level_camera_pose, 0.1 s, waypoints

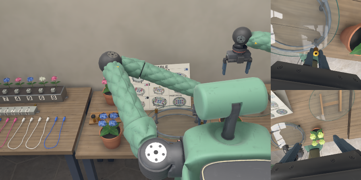R 480 787 1183, 0 100 0, 100 0 -1, 110. L 295 1027 1052, 0 100 0, 99 0 -11, 17. Camera 1168, -4 59 81, 100 7 0
R620697546500600500600500499110 L574757513500600500599500489017

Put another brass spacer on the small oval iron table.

L574758513500600500599500489000
